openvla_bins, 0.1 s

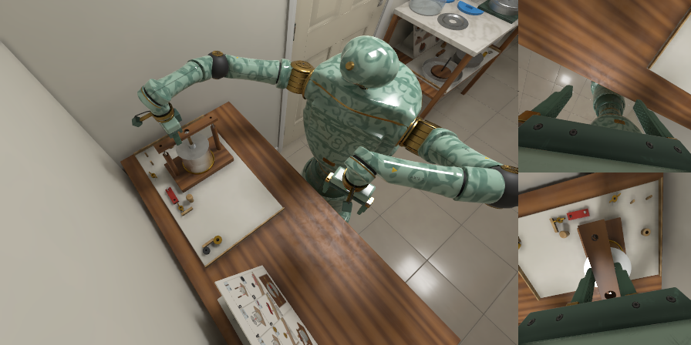R -303 -126 952, 1 48 88, -61 -69 38, 35. L 259 84 816, 3 49 87, -79 -52 32, 110. Base. Camera 1004, -2 -49 -87

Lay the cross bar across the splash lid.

128 129 129 128 128 128 58 128 128 128 128 128 128 255 128 128 128
